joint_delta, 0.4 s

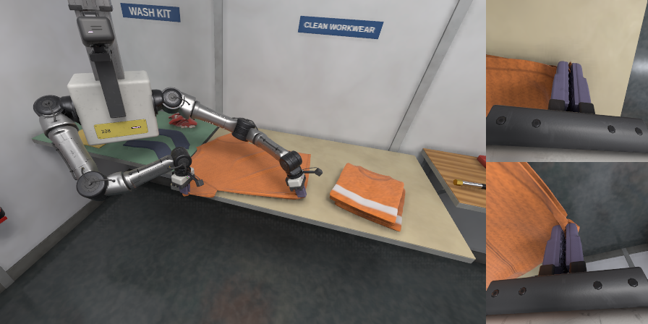R joints 56 -14 -80 87 55 -104 52, 345 207 839, 0 0 -100, 66 -75 0, 4. L joints 37 62 -29 64 50 -68 37, 549 696 840, 33 31 -89, 69 -72 0, 3. Torso joints 283. Base. Camera 1168 101 1555, -75 35 -57, 39 92 5

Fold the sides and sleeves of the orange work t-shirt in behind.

R498495498500499499504502 L495505503500503501502497 B504497500
